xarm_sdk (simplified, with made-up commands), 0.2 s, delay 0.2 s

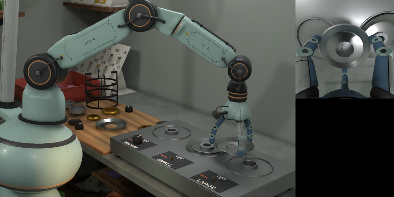R 402 -468 125, -1 1 -100, 55 83 0, 130, tips 0 -74 149, 63 36 149, -62 36 149. Base. Camera -638 -1339 673, 59 75 -29, 79 -61 1
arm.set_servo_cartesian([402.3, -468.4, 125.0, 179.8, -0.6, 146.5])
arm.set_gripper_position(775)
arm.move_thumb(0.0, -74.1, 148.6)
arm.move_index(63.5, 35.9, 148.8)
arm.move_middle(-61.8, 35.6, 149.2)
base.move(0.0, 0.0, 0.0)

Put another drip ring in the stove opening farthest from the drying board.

arm.set_servo_cartesian([392.2, -541.1, 116.1, 180.1, -0.2, 146.5])
arm.set_gripper_position(686)
arm.move_thumb(0.0, -53.6, 151.5)
arm.move_index(32.8, 19.3, 151.8)
arm.move_middle(-33.7, 20.6, 151.9)
